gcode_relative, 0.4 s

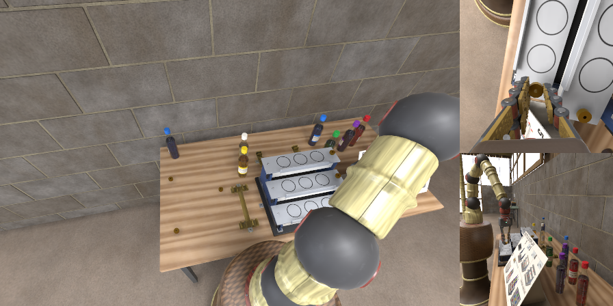R 170 -500 914, 0 1 -100, 100 -3 0, 22. Base. Camera 39 146 1721, 55 -31 -77, -50 -87 0

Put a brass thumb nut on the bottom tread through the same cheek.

G91 G1 X-5.2 Y-14.3 Z-36.5 A0.2 B-0.2 C1.8 S12.4
